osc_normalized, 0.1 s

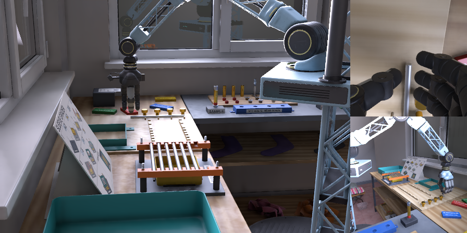R 826 -21 69, 0 0 -100, 49 -87 0, 17, tips 0 -21 176, 30 19 178, 0 19 178, -30 19 178. Base. Camera -197 1828 627, 38 -88 -28, -92 -40 0

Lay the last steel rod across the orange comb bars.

[-0.012, -0.007, -0.044, 0.000, 0.000, 0.000, 0.78, 0.000, 0.000, 0.000, 0.000, 0.000, 0.000, 0.000, 0.000, 0.000, 0.000, 0.000, 0.000, 0.000, 0.000, 0.000]
